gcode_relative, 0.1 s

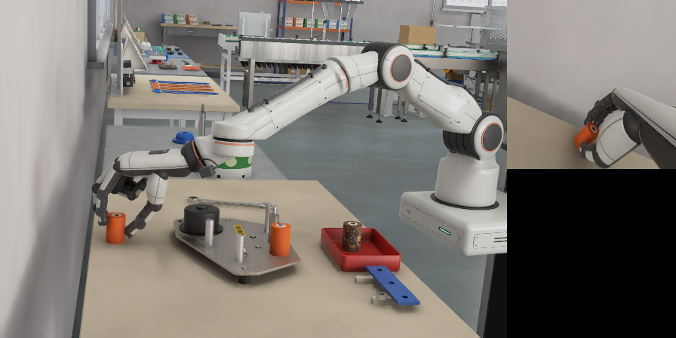R 962 82 895, 37 -15 -92, 84 -36 40, 34, tips 21 36 177, 34 90 178, 9 93 178, -14 57 94, -30 55 85. Base. Camera 1187 1467 1347, -34 -91 -23, -94 33 6

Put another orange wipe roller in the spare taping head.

G91 G1 X-1.3 Y0.0 Z8.7 A0.0 B0.0 C0.0 S17.4
